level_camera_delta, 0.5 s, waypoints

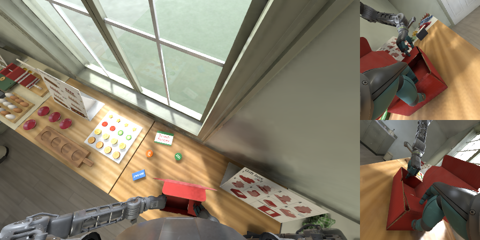R 116 885 -237, -19 93 33, -77 -35 54, 30, tips 15 16 124, 15 78 125, 6 43 74, -10 40 66. L -112 913 -188, 16 97 19, -98 13 14, 0, tips 15 -33 124, 17 -52 125, 7 -45 63, -10 -43 55. Base. Head 0 69. Camera 964, 0 93 36, 100 0 0

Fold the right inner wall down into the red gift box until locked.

R504507505493471469499t500500500i501498500m499500500r500500500 L498505501500500500499t502481494i504518492m500500501r500500500 B500500500 E500500
